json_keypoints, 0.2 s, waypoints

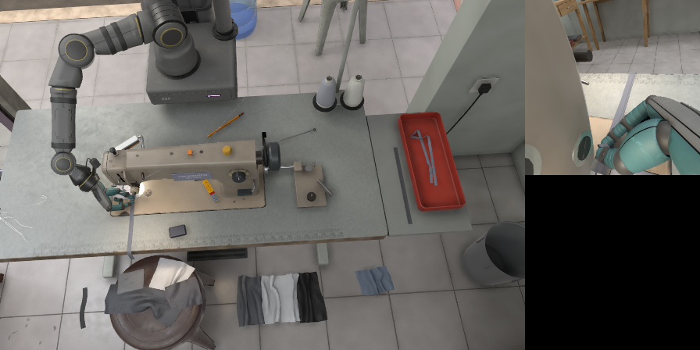R 500 -154 776, -17 79 -59, 96 0 -28, 0, tips 13 32 104, 14 46 105, 5 37 57. Base. Camera 990 253 1942, -43 0 -91, 6 100 -2
{"arm": {"points": [521.0, -247.9, 846.8, 490.6, -153.6, 778.4, 509.8, -153.6, 772.8], "thumb": [12.8, 32.0, 103.5], "index": [13.6, 46.1, 105.1], "middle": [5.4, 37.1, 56.8]}, "base": [0.0, 0.0, 0.000]}

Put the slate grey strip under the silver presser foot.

{"arm": {"points": [520.2, -248.0, 846.7, 489.7, -153.7, 778.4, 508.9, -153.7, 772.8], "thumb": [12.8, 31.5, 104.0], "index": [13.6, 46.6, 104.5], "middle": [5.4, 37.1, 58.3]}, "base": [0.0, 0.1, 0.000]}
